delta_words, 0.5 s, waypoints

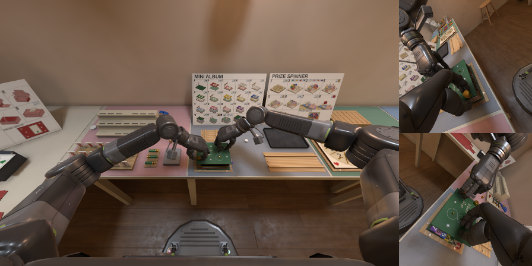R 118 528 371, 1 100 1, -100 1 0, 8, tips 15 35 124, 24 58 125, 6 59 125, -10 40 66, -22 39 59. L -9 527 316, -1 100 0, -100 -1 -8, 25, tips 14 -28 124, 23 -66 125, 4 -69 125, -10 -41 59, -21 -40 54. Base. Head 0 47. Camera 603, 0 75 66, 100 0 0

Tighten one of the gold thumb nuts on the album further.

R right 1 down 5 near 1 tipleft 1 open 2t501498501i500500500m499500500l500500500 L right 3 away 2 ccw 25 open 1t500501500i500499500m502502500r500501507l500500505 B500500500
